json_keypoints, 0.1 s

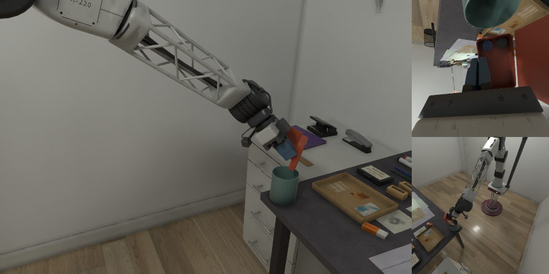R 1090 85 939, 46 -54 -71, 76 65 0, 2. Camera 558 -539 1376, 36 82 -44, 92 -40 0
{"arm": {"points": [1034.6, 149.5, 1023.5, 1081.6, 77.8, 938.8, 1098.2, 92.0, 938.8]}}

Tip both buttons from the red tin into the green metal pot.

{"arm": {"points": [1019.1, 164.1, 1004.1, 1076.9, 84.7, 934.3, 1091.8, 98.2, 934.3]}}
